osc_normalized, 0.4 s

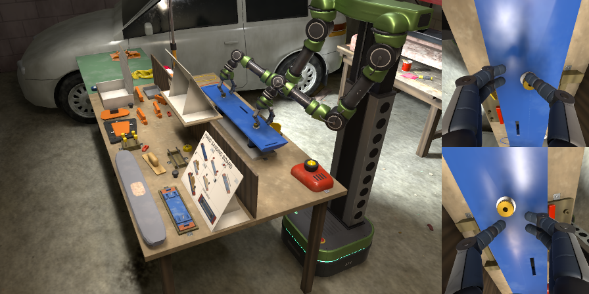R 426 -616 155, 0 0 -100, -99 10 0, 32, tips 0 -25 145, 12 24 146, -12 24 146. L 413 -179 156, 0 -1 -100, 99 -16 0, 32, tips 0 26 145, 12 -24 147, -12 -24 147. Base. Camera 1340 1360 1154, -34 -77 -54, -91 41 -1

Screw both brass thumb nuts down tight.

[0.019, -0.028, -0.003, 0.001, 0.005, 0.279, 0.50, 0.000, 0.000, 0.000, 0.000, 0.000, 0.000, 0.000, 0.000, 0.000, 0.033, -0.028, -0.001, 0.000, 0.003, 0.266, 0.49, 0.000, 0.000, 0.000, 0.000, 0.000, 0.000, 0.000, 0.000, 0.000, 0.000, 0.000, 0.000]
